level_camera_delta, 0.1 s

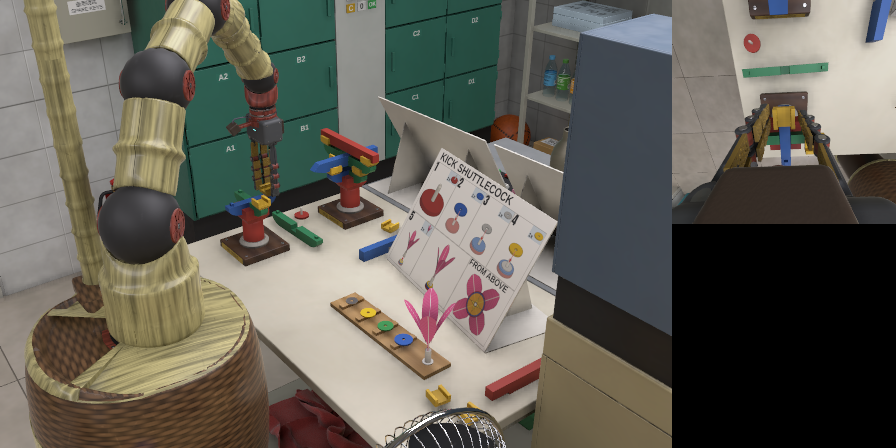R -193 819 1738, 0 100 0, 57 0 -82, 46. Base. Camera 983, -1 47 88, 100 3 0

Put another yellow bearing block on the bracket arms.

R499494500 B500500500
